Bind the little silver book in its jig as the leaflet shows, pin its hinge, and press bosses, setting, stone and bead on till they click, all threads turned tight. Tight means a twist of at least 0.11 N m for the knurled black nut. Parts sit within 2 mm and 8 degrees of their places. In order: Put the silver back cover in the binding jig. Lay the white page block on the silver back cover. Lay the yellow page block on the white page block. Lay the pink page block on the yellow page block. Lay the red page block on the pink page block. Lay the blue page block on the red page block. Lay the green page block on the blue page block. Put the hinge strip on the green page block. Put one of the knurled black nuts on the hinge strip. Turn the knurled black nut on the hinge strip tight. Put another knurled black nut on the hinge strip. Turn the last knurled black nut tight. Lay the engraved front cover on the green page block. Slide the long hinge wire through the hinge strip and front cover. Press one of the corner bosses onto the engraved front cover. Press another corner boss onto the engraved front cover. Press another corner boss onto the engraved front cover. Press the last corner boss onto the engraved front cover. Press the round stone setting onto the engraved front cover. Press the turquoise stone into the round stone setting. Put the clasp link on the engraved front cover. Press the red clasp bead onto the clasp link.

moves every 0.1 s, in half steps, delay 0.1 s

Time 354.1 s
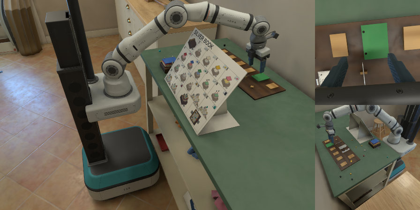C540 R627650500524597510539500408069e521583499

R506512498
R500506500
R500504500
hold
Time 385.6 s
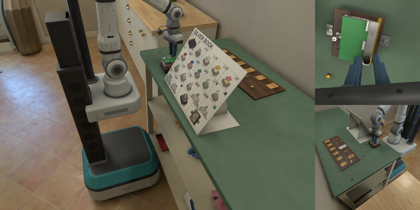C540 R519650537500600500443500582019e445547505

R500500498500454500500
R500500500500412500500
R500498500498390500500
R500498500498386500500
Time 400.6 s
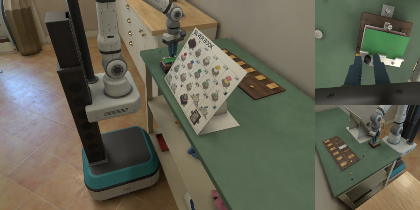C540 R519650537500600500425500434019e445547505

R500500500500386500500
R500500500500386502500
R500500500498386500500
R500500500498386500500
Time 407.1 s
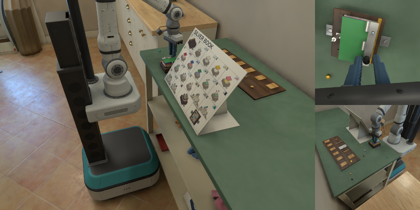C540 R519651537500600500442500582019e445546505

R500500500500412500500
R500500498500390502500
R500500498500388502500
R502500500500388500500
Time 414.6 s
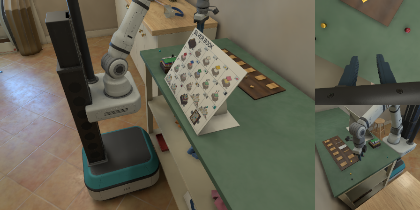C540 R565640589499600500451500413031e491565537

R565536572500404500500
R564546568500406500500
R560554566500410498500
R550556556500422498500
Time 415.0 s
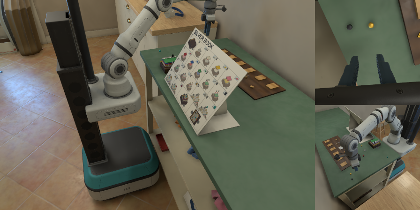C540 R579647604499600499518499402031e505583550

R538552543500438500500
R523538525500462500500
R514526512502482500500
R504512504502494498500
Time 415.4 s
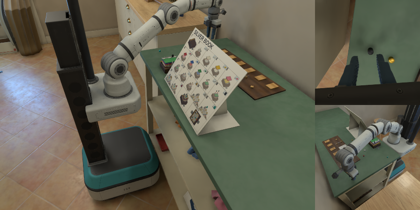C540 R588658614499600499560500420031e514600558

hold
R500502500
hold
hold
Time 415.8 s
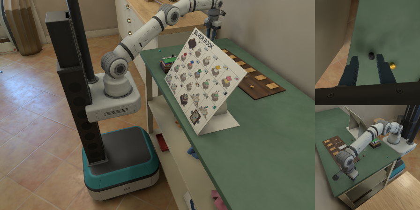C540 R588660615500600500562500422031e514601558

R502514494500500500495
R504526488
R504526490
R502514496
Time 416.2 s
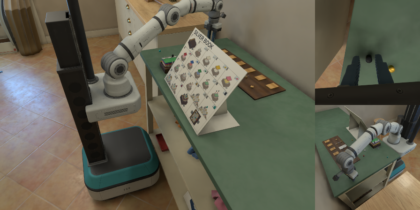C540 R589663613500600500562500421026e515601558

hold
hold
hold
R500500500500500500474
hold
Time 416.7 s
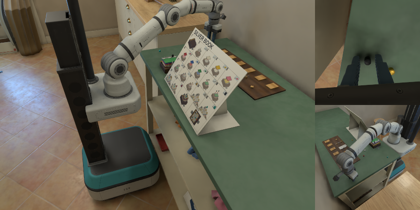C540 R589665613500600500562500421026e515601558

hold
hold
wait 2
R498496500
R498478498500498500500
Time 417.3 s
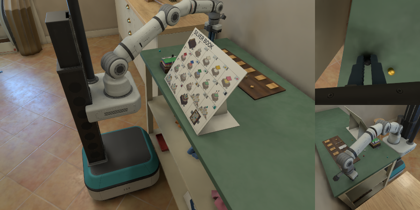C540 R589665613500600500562500421011e515601558

R492458494500494500500
R475440475500474500500
R456432456500452500500
R440426442500438500500
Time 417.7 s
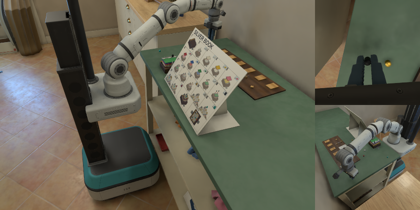C540 R587658611500600500568500427011e512595556

R432432436498430502500
R428442429498426502500
R425452425498424502500
R421464423498422500500
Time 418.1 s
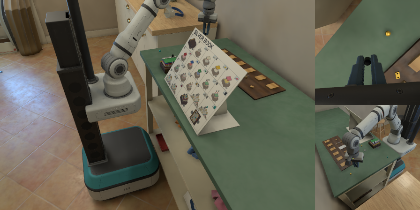C540 R573644597500600500595500468011e499573544

R419476423498422500500
R419492421498424502500
R419504421498426502500
R417512421498428502500
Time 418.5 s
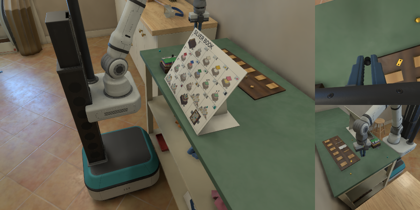C540 R557639581501600501597499524011e482558531

R417512419498428500500
R417510419498428500500
R417508421498428502500
R417504421498428502500
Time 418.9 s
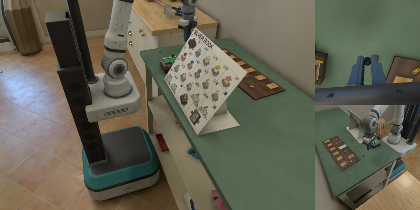C540 R539642564501600500572499570011e465550518

R419500419498426502500
R417496419498426502500
R419496421498428502500
R427502429500434500500
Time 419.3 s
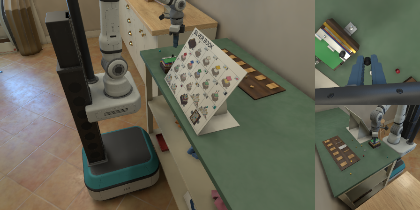C540 R522642547500600500526500597011e447547507

R438510440500444500500
R459516459498464502500
R479516479498480502500
R494512492
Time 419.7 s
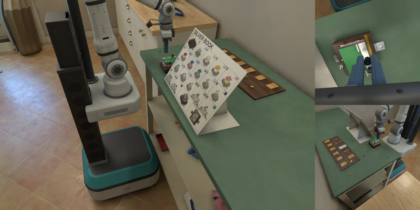C540 R509644534501600501487499599011e432547500

R498506498
R500502500500500500500
hold
hold
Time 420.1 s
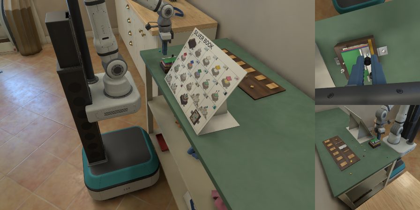C540 R508646533500600500483500599011e431547500

R500510500
R502520498
R502520498
R500514500
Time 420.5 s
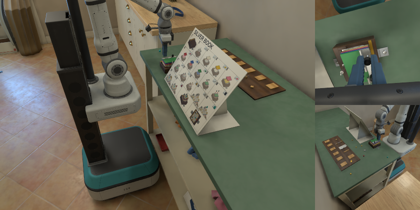C540 R508649533500600500483500599011e433547500

hold
R500502500
hold
hold
R500502500
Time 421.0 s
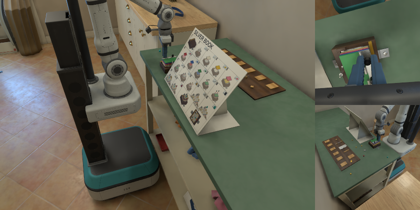C540 R508650533500600500483500599011e434547500

hold
R500502500
R500500500500508500500
R500500500500546500500
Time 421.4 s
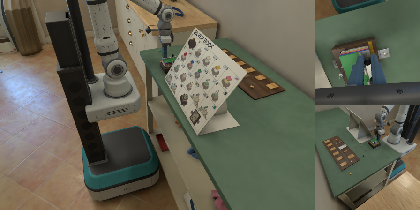C540 R508650533500600500484500599011e434547501

R502500500500588500500
R502500500500608500500
R500500500500612500500
R500498500500614500500
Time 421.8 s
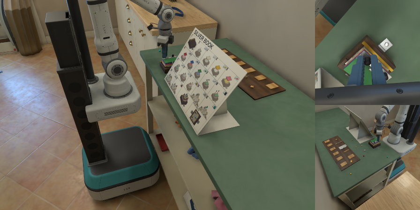C540 R508651533500600500545500590011e434547501

R500498500500614500500
R500500500500614500500
R500500500500614498500
R500498500500614498500
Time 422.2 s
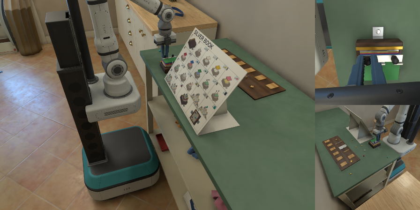C540 R508651533500600500596500527011e434547501

R500498500502614500500
R500498500502614500500
R500500498500614500500
R500500500500614500500
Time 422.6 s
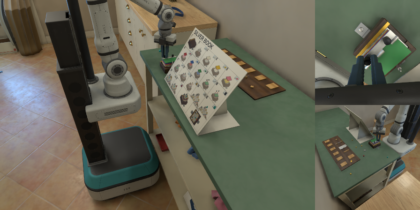C540 R508651533500600500585500447011e434547501

R498498500500614500500
R498498500500614500500
R498498500500614500500
R498498500502614500500
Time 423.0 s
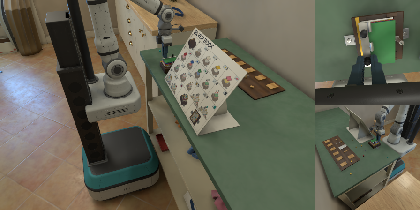C540 R508651533500600500518500402011e434547501

R498498500502614500500
R498498500500614500500
R500498500500614500500
R500498500500614500500
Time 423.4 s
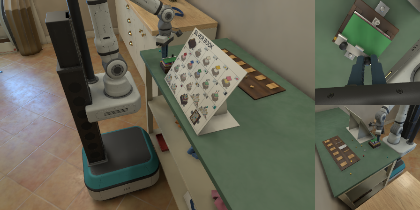C540 R508651533500600500439500421011e434547501

R500498500502614500500
R500498502502614498500
R500498502500614498500
R500498502500614500500
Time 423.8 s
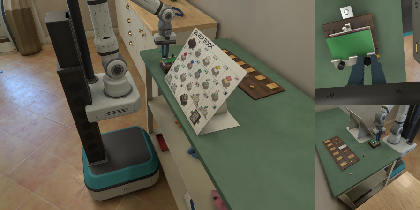C540 R508651533500600500400500491011e434547501

R500498500502614500500
R500500500502614498500
R500500500500608498510
R500498500500568500508
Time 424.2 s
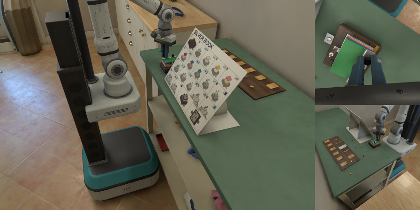C540 R508651533500600501426500568011e434547501

R500498500500526500500
hold
R500500500500492500500
R500500500500452500500
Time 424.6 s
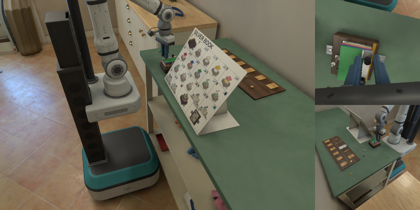C540 R508650533500600500442500581019e434547501

R500500500500412500500
R500500500500390500500
R500500500498386500500
R500500500498386500500
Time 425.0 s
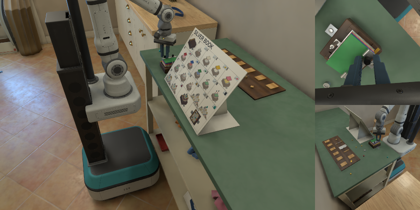C540 R508651533500600501405500531019e434547501

R500498500500386502500
R500498500500386502500
R500500500500386500500
R498500500500386500500
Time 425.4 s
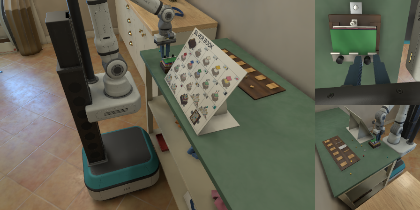C540 R508650533500600500413500450019e434547501

R500500500500386500500
R500500500500386500500
R500500500498386500500
R500500500498386500500
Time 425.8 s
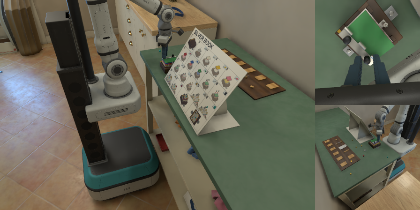C540 R508651533500600501478501402019e434547501

R500500500500386500500
R500500500500386500500
R500498500500386500500
R500500500498386500500
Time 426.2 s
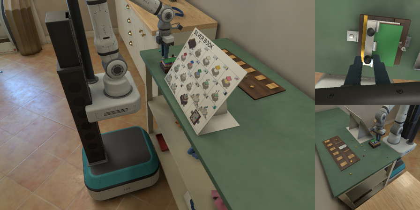C540 R508651533500600501558501418019e434547501

R500500500498388500500
R500500500500386500500
R500500500500386500500
R500500500498386500500
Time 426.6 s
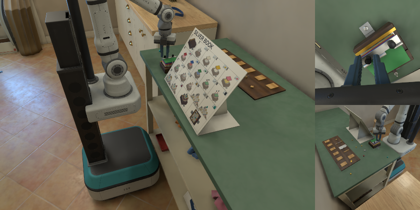C540 R508651533500600501599500488019e434547501

R500498500498386500500
R500498500500386500500
R500500500500386500500
R500500500500386500500
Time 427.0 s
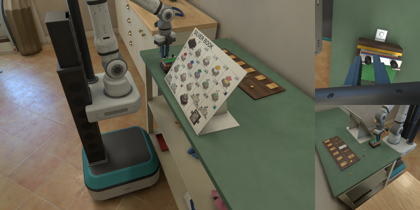C540 R508650533500600501576500565019e434547501

R500500500500386500500
R500500500500386500500
R500500500498394500500
R500500500498432500500
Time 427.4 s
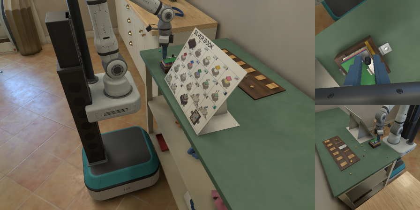C540 R508650533500600501503499600019e434547501

R500500500500474500500
hold
hold
R500500500500502500481
hold
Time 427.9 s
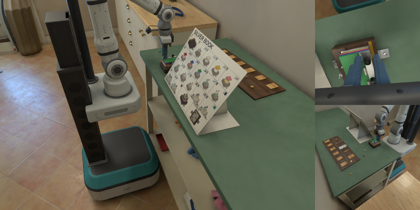C540 R508651533500600500483500599019e434547501

hold
hold
hold
hold
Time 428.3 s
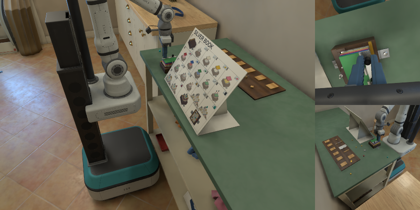C540 R508651533500600500484500599011e434547501

R500500500500506500500
R500500500500546500500
R500500500500588500500
R500500500500610500500
R500500500500614500500
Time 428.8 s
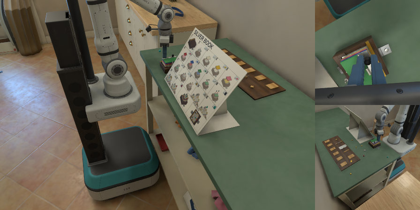C540 R508651533500600500516500599011e434547501

R500500500502614500500
R500500498502614500500
R500500498500614500500
R500500500500614500500
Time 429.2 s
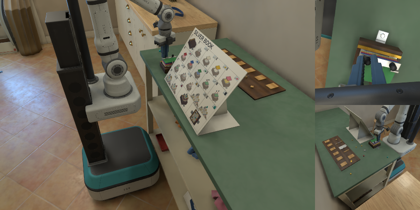C540 R508651533500600501584500555011e434547501

R500500500500614500500
R500500498500614500500
R500498498500614500500
R500498500500614500500
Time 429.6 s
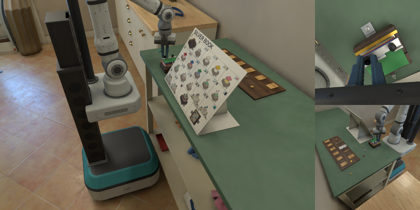C540 R508651533500600501597500475011e434547501

R498500500500614500500
R498500500500614500500
R498498500500614500500
R498498500502614500500
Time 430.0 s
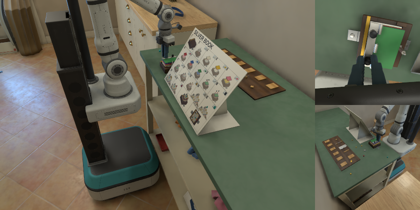C540 R508651533500600500547500412011e434547501

R498500500502614500500
R498500500502614500500
R500500500500614500500
R500498500500614500500
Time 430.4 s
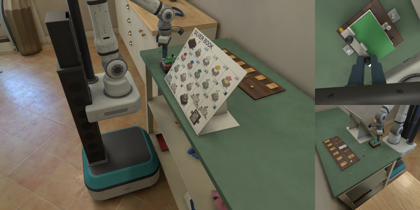C540 R508651533500600501466501406011e434547501

R498498500502614500500
R498498502502614500500
R500498502500614500500
R500498502500614500500
